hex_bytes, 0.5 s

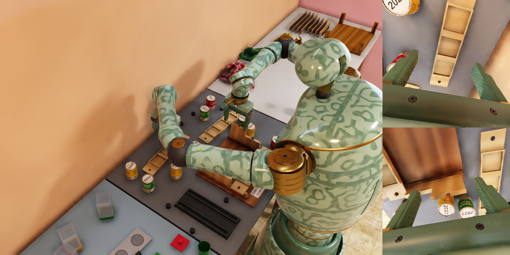R 201 994 1060, 0 100 0, -79 0 61, 85. L -84 1020 1001, 0 100 -1, -83 0 56, 85. Base. Camera 1142, 1 70 72, 100 -2 0

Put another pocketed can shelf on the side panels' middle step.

8008008008008008003B28008008008008008003B08817BB7F5
